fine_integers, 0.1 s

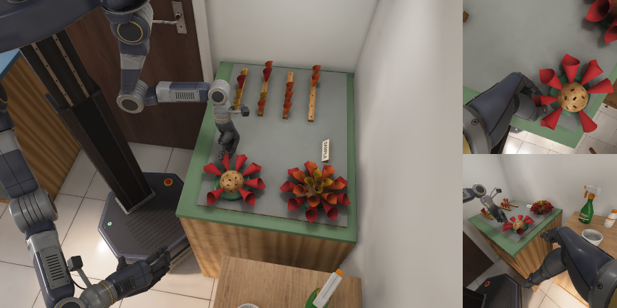R 501 -123 174, -55 42 -72, 52 85 10, 96, tips 15 -12 123, 21 106 124, 4 106 125, -13 107 122, -28 104 102. L 341 285 56, 37 -72 -59, -5 -65 76, 9, tips 15 -30 124, 15 -63 125, 7 -45 63, -10 -43 56, -22 -42 51. Base. Camera 899 -103 1066, -45 34 -83, 65 76 -5
50054,-12349,17393,-6075,-23263,-3752,9600,1494,-1202,12307,2111,10563,12424,395,10632,12533,-1254,10667,12163,-2815,10435,10223,34086,28513,5612,22364,1452,4490,886,1506,-3019,12411,1517,-6340,12511,685,-4471,6250,-965,-4277,5596,-2174,-4161,5134,0,0,0

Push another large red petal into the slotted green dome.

50049,-12344,17396,-6071,-23261,-3759,9600,1492,-1200,12307,2112,10562,12425,393,10631,12533,-1256,10666,12164,-2816,10434,10224,34298,28409,5532,22368,1464,4498,0,1575,-3814,12216,1612,-5611,12313,682,-4425,6276,-974,-4301,5581,-2110,-4102,5179,-28,10,2
